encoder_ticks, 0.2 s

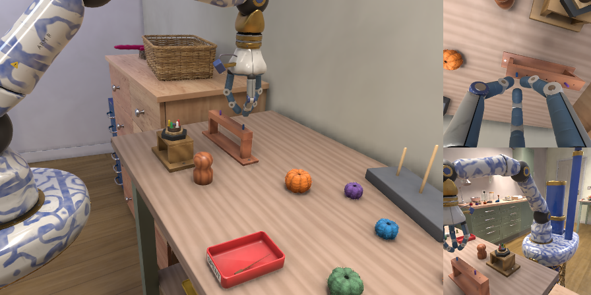R joints 4 36 -7 65 4 80 -80, 603 -77 136, 0 0 -100, 35 94 0, 12, tips 0 -14 147, 12 7 147, -13 7 147. Torso joints 458. Base. Camera 135 -683 391, 50 75 -43, 84 -54 3
2094,2453,1965,2791,2099,2954,1134,12,0,-14,147,12,7,147,-13,7,147,458,0,0,2048

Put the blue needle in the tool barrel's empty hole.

2096,2457,1968,2786,2102,2956,1129,12,0,-14,146,12,7,146,-13,7,147,458,0,0,2048
